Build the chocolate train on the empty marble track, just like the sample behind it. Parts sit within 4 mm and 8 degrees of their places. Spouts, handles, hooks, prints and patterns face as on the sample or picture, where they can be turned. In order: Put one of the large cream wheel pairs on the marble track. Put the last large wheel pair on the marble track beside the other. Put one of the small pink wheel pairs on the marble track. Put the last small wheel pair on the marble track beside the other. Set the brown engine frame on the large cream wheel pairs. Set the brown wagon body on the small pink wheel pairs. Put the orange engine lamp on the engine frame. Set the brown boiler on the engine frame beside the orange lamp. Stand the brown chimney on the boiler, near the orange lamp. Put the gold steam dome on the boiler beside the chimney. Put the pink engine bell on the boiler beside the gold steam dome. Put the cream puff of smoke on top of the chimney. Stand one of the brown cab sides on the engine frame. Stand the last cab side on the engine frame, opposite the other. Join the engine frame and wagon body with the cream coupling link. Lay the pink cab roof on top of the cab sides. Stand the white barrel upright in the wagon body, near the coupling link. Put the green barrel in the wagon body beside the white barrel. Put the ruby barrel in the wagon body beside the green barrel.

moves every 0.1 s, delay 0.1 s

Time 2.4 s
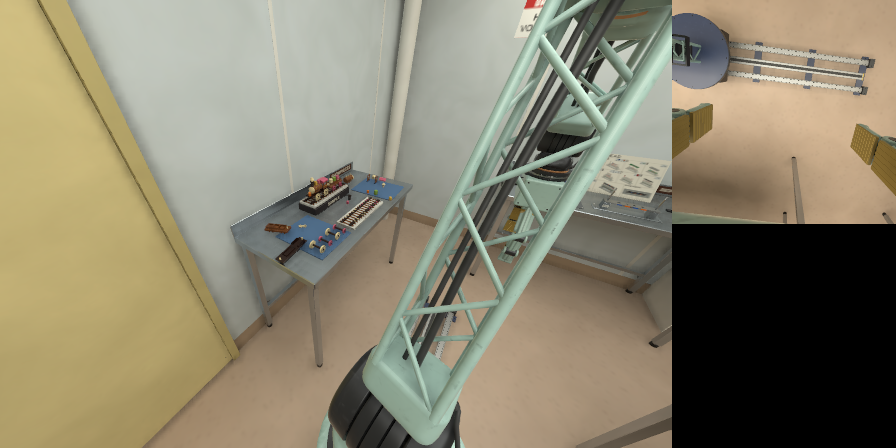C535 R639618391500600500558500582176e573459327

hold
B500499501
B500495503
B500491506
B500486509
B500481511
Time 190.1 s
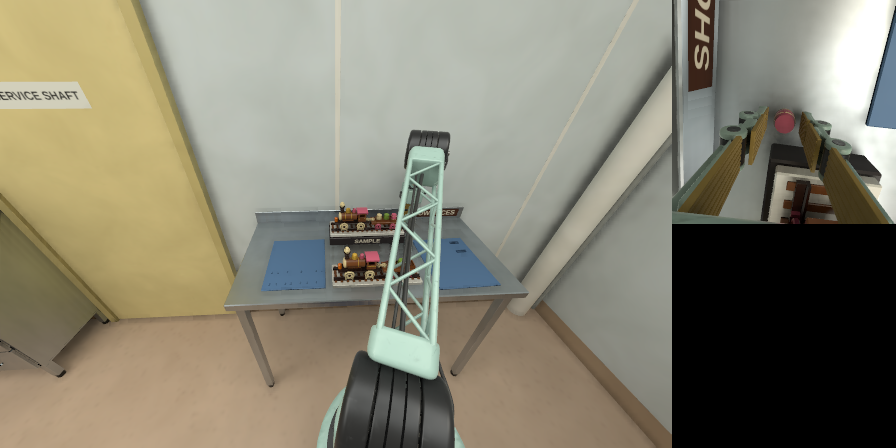C535 R603689524500600500506500400046e570553424

hold
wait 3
R500500500500500500479
hold
hold
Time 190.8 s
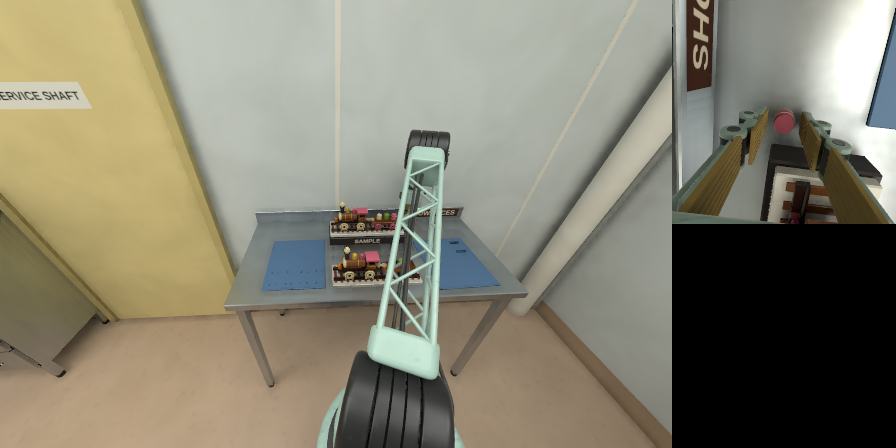C535 R603689524500600500506500400045e570553424

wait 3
R500500500500500500495
hold
hold
R500494500
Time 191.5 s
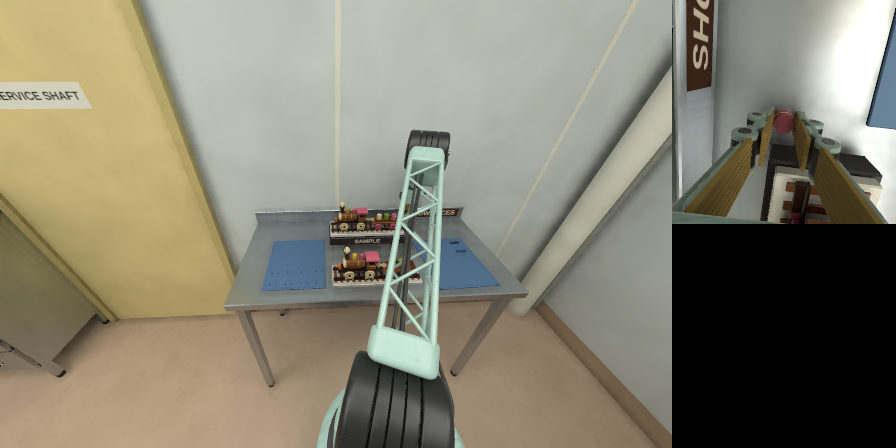C535 R603689524500600500506500400028e570553424

R500486499
R499473496
R498464491
R495460480
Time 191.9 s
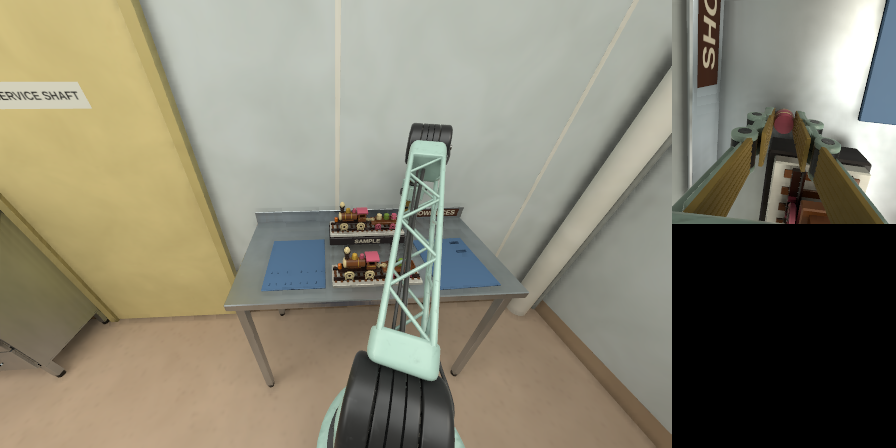C535 R603681523500600501506501400028e569548422

R493463470
R492472460
R491481454
R489489451
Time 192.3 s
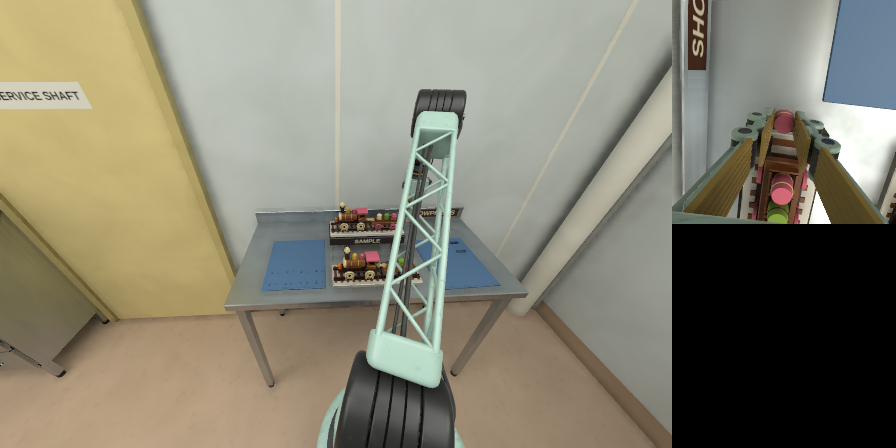C535 R600667509501600502506502400028e567526412

R488493449
R489497448
R489498449
R488498449
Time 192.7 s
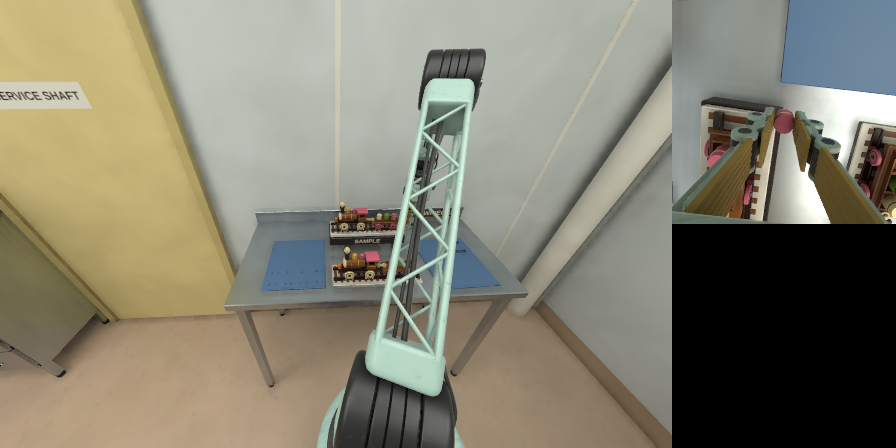C535 R595664486501600503506503400028e564507400

R488498449
R489498449
R489499449
R489500449
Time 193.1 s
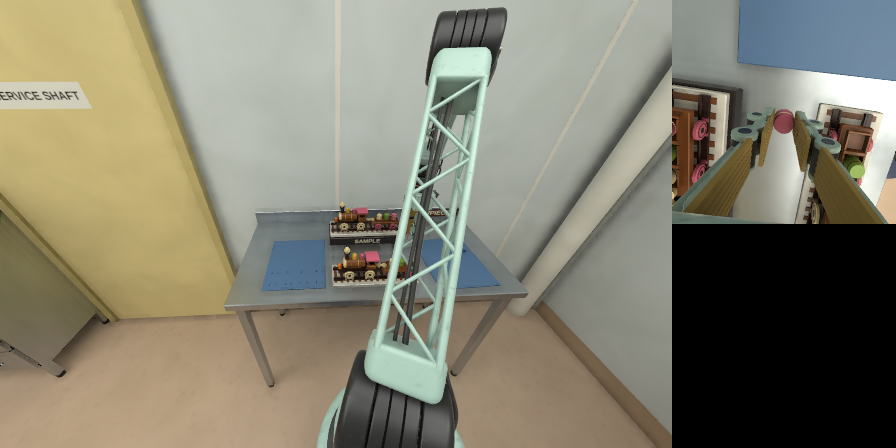C535 R590663464501600503506503400028e562493388

R489501450
R490503452
R491506456
R492509465
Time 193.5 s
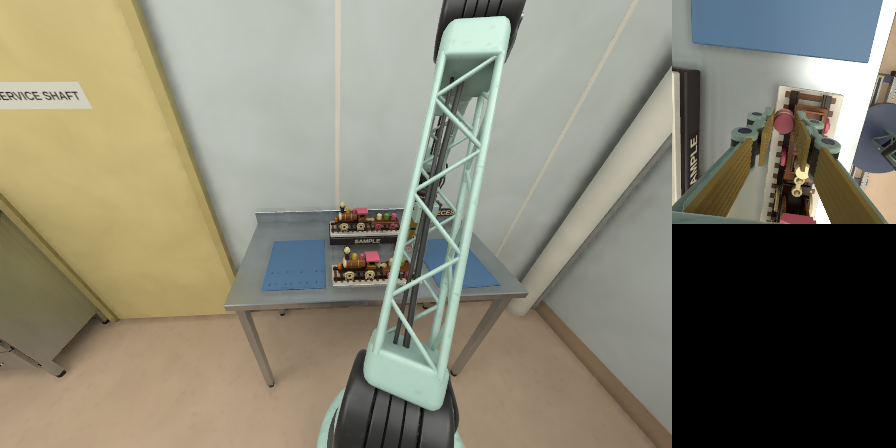C535 R585664442501600502506502400028e560484378

R494512475
R497511487
R499508495
R500504499
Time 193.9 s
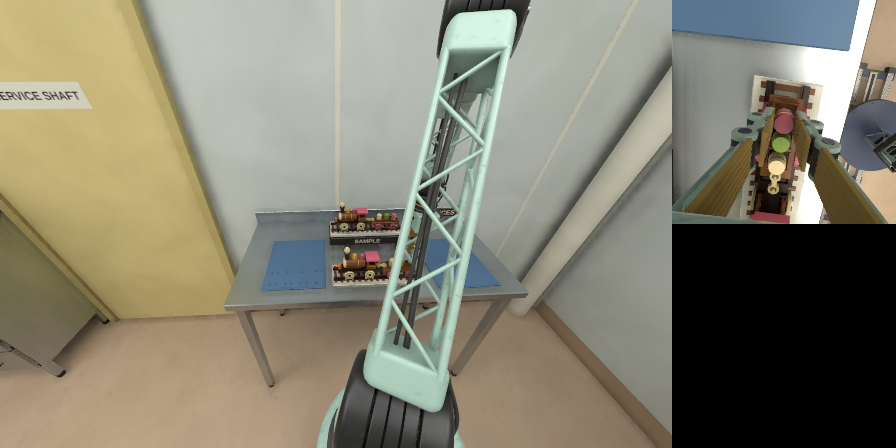C535 R583668433500600501506501400028e560482376

hold
hold
hold
R500504500
R500508500
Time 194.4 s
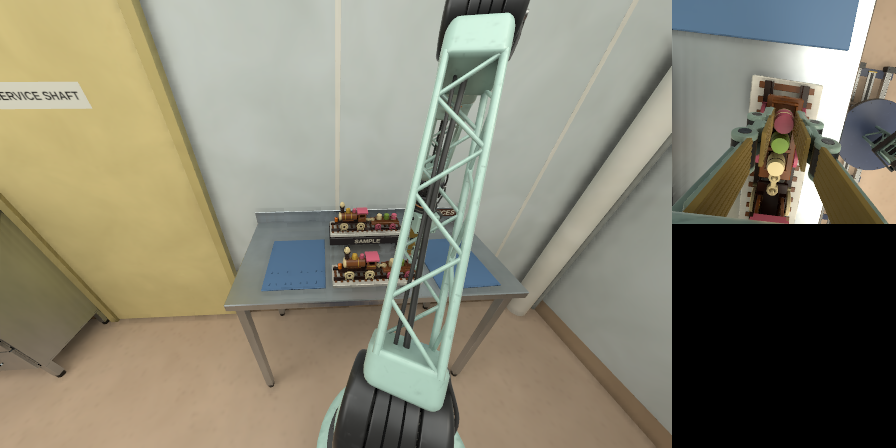C535 R583669433500600500506500400028e561483377

R500510500
R500509500
R500507500
R500505501
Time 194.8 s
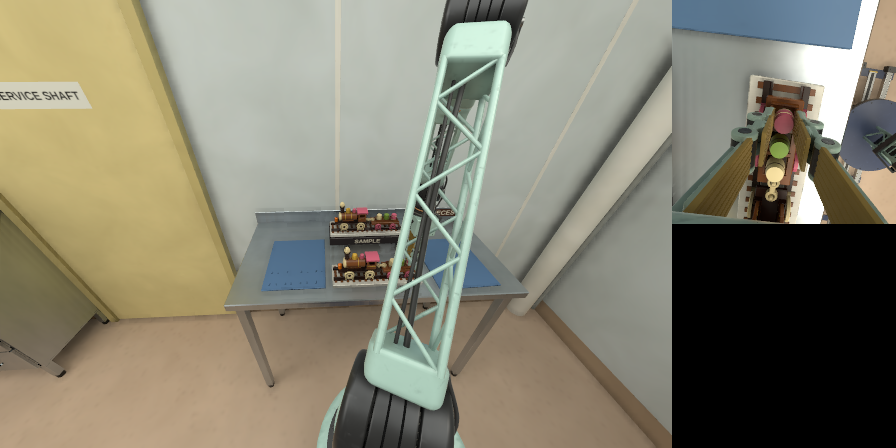C535 R583673433500600500506500400028e562485379

R500502500
hold
hold
R500501500500500500514
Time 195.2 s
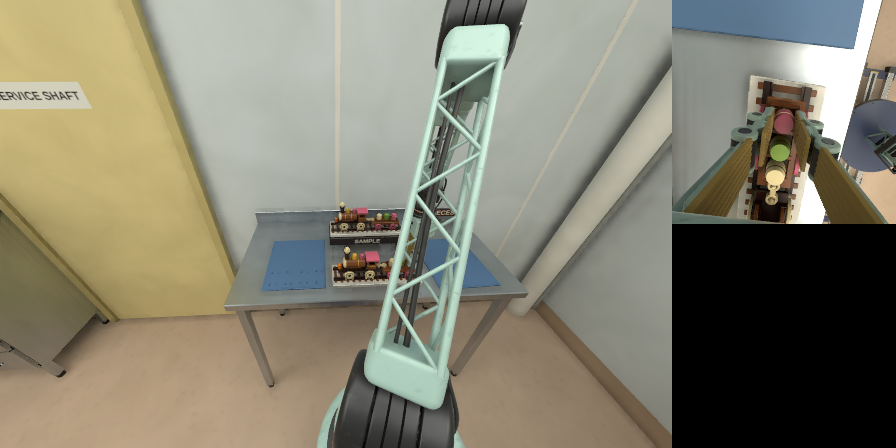C535 R583674433500600500506500400028e562486380

hold
hold
hold
hold
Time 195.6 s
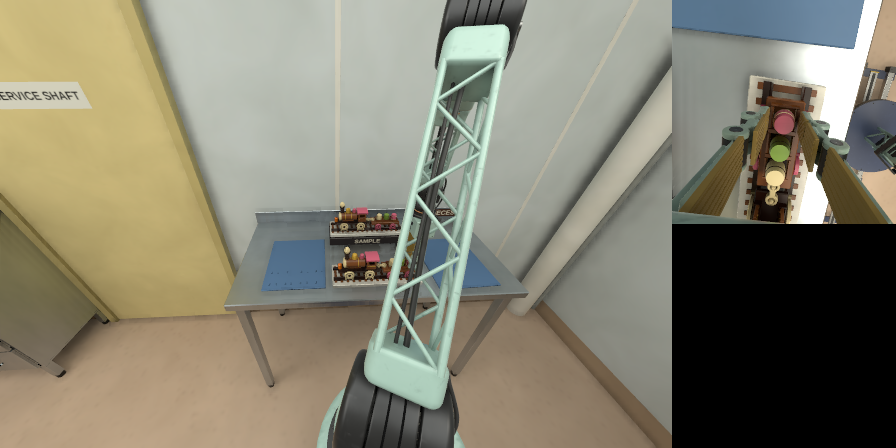C535 R583674433500600500506500400042e562486380

hold
R501492498
R501483494
R501471486
R501463481
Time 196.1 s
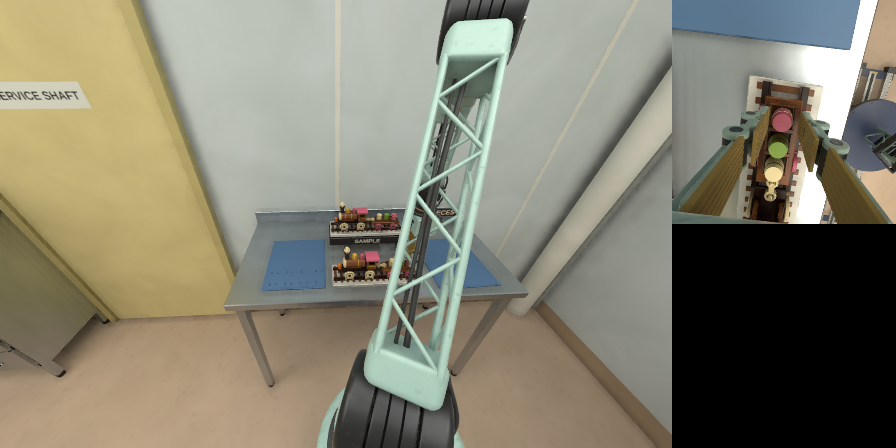C535 R583671432500600500506500400042e561483377

R501457475
R501456474
R501462477
R501471482
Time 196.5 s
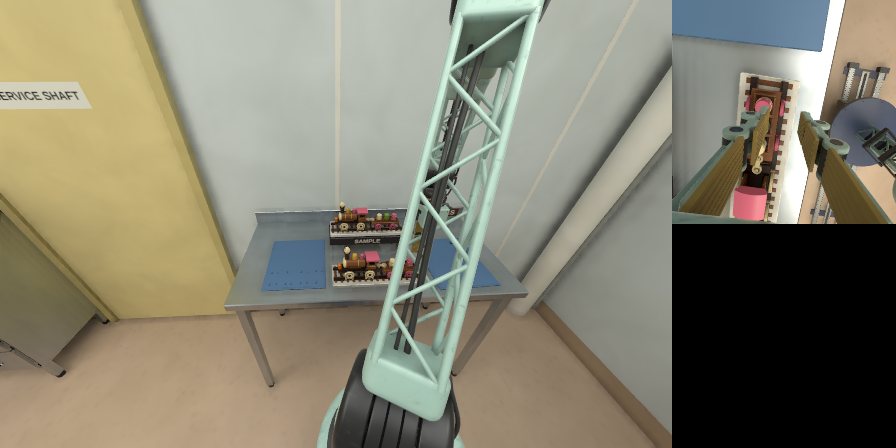C535 R584653422500600502506502400042e557470360

R501484488
R501493493
R501498497
hold
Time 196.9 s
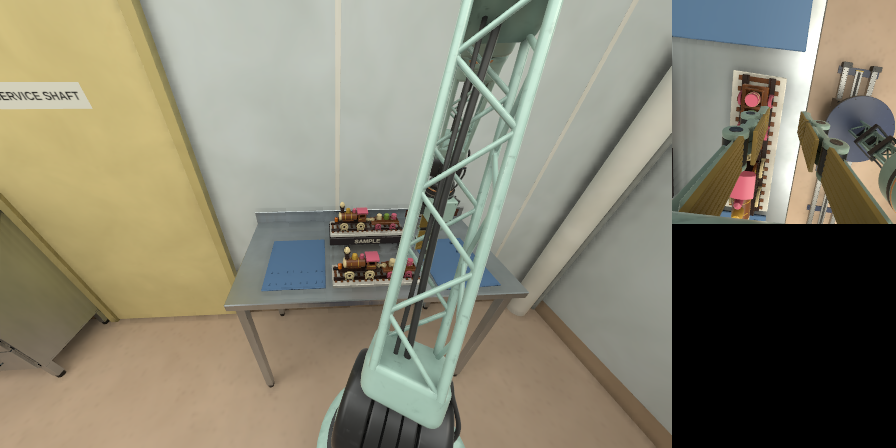C535 R584644416500600501506501400042e555464351

hold
hold
hold
hold
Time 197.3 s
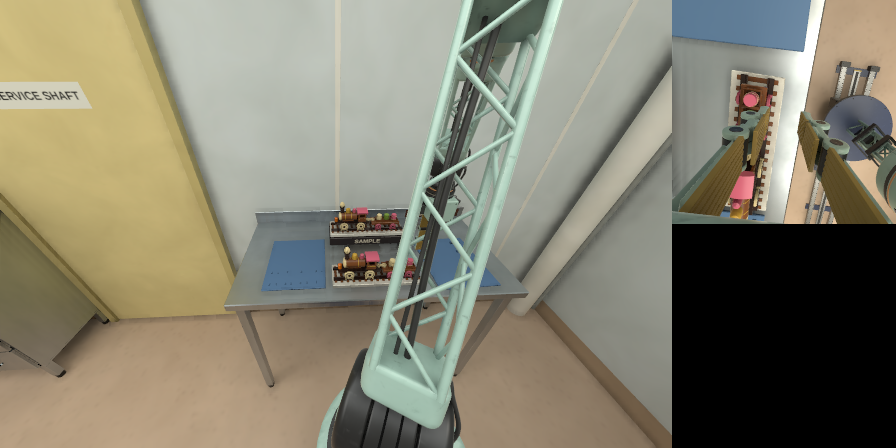C535 R585644415500600500506500400042e555465351

hold
hold
hold
hold
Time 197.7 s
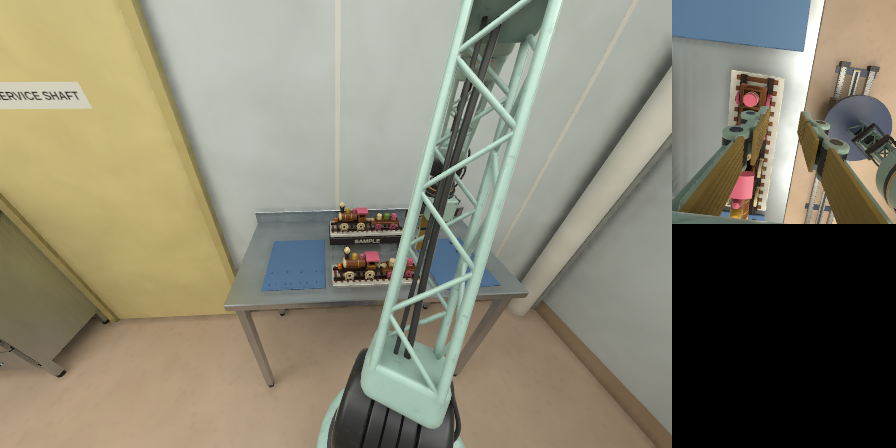C535 R584644415500600500506500400042e555465351

hold
hold
hold
hold
